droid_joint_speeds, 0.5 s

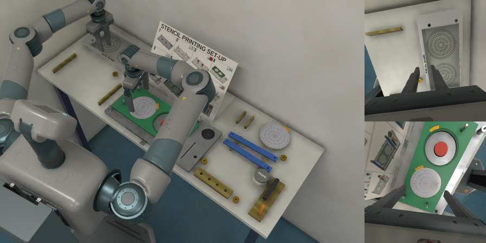R joints 101 5 -105 90 -78 77 -12, 577 75 89, 0 -1 -100, -100 -6 0, 128. L joints 94 37 -94 58 -87 90 -79, 762 379 109, 0 1 -100, 98 -19 0, 38. Torso joints 681. Base. Camera -203 -545 1339, 50 26 -83, 46 -89 0

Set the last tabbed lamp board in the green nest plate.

[0.08, 0.41, 0.01, 0.23, -0.01, 0.05, -0.47, 0.00, 0.00, 0.00, 0.00, 0.00, 0.00, 0.00, 0.00, 0.70, 0.000, 0.000, 0.000, 0.000]
